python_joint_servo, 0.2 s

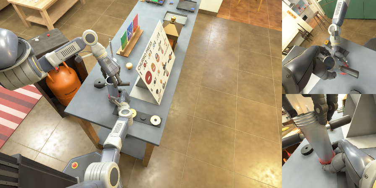R joints -39 40 -38 27 106 -24 -30, 351 341 19, -48 61 -63, 77 64 4, 60, tips 16 12 124, 23 87 128, 6 86 125, -10 43 56, -22 42 51. L joints -78 -44 100 102 80 -90 -63, 349 345 164, 0 -1 -100, -53 85 -1, 65, tips 15 -7 124, 24 -86 126, 6 -87 125, -10 -41 63, -21 -40 57. Torso joints 713. Base. Camera 309 -202 874, 19 50 -84, 95 -31 3
right.servo_j([-0.686, 0.695, -0.657, 0.476, 1.847, -0.420, -0.531])
right.gripper.move(0.060)
right.move_thumb(0.016, 0.012, 0.124)
right.move_index(0.023, 0.087, 0.128)
right.move_middle(0.006, 0.086, 0.125)
right.move_ring(-0.010, 0.043, 0.056)
right.move_little(-0.022, 0.042, 0.051)
left.servo_j([-1.358, -0.774, 1.751, 1.784, 1.396, -1.579, -1.108])
left.gripper.move(0.065)
left.move_thumb(0.015, -0.007, 0.124)
left.move_index(0.024, -0.086, 0.126)
left.move_middle(0.006, -0.087, 0.125)
left.move_ring(-0.010, -0.041, 0.063)
left.move_little(-0.021, -0.040, 0.057)
torso.move(0.713)
base.move(0.000, 0.000, 0.000)

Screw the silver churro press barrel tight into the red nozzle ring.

right.servo_j([-0.686, 0.697, -0.658, 0.474, 1.846, -0.422, -0.526])
right.gripper.move(0.045)
right.move_thumb(0.018, 0.049, 0.115)
right.move_index(0.022, 0.079, 0.128)
right.move_middle(0.006, 0.058, 0.117)
right.move_ring(-0.011, 0.042, 0.056)
right.move_little(-0.021, 0.041, 0.052)
left.servo_j([-1.135, -0.616, 1.652, 1.977, 1.114, -1.463, -0.718])
left.gripper.move(0.062)
left.move_thumb(0.015, -0.008, 0.124)
left.move_middle(0.006, -0.085, 0.125)
left.move_ring(-0.010, -0.041, 0.064)
left.move_little(-0.021, -0.040, 0.059)
